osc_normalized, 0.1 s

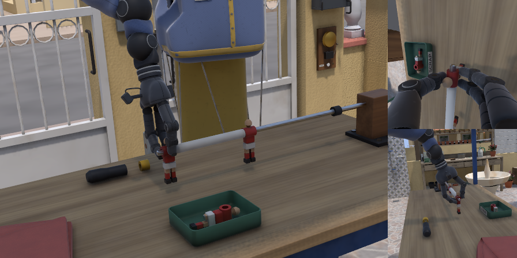R 995 -274 921, 36 14 -92, -87 -32 -38, 25, tips 0 -24 177, 15 23 178, -15 23 178. Camera 2247 -328 1378, -95 9 -31, 12 99 -7

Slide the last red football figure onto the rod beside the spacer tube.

[-0.006, -0.001, 0.040, 0.000, 0.000, 0.000, 0.55, 0.000, -0.033, 0.000, 0.000, 0.033, 0.000, 0.000, 0.037, 0.000]
